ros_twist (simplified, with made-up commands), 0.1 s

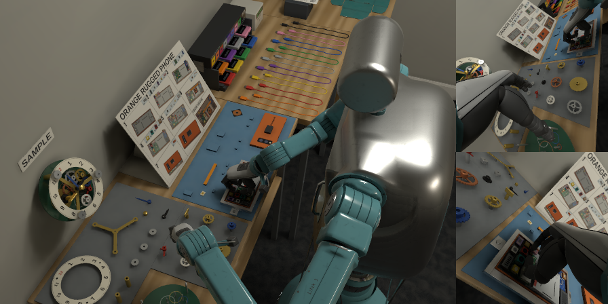R 404 -31 13, 0 1 -100, 100 -5 0, 8, tips 18 31 106, 18 63 108, 7 44 71. L 422 302 149, 0 0 -100, -77 64 0, 96, tips 15 12 123, 21 -106 124, 4 -106 125. Base. Camera 88 891 1253, 24 -64 -73, -94 -34 -1

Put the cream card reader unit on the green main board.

right_twist: {linear: {x: 0.000, y: 0.000, z: 0.000}, angular: {x: 0.00, y: 0.00, z: 0.00}}
right_gripper: {position: 0.007}
right_thumb: {thumb_x: 0.000, thumb_y: 0.000, thumb_z: 0.000}
right_index: {index_x: 0.000, index_y: 0.000, index_z: 0.000}
right_middle: {middle_x: 0.000, middle_y: 0.000, middle_z: 0.000}
left_twist: {linear: {x: 0.000, y: 0.000, z: 0.000}, angular: {x: 0.00, y: 0.00, z: 0.00}}
left_gripper: {position: 0.096}
left_thumb: {thumb_x: 0.000, thumb_y: 0.000, thumb_z: 0.000}
left_index: {index_x: 0.000, index_y: 0.000, index_z: 0.000}
left_middle: {middle_x: 0.000, middle_y: 0.000, middle_z: 0.000}
cmd_vel: {linear: {x: 0.000, y: 0.000}, angular: {z: 0.00}}
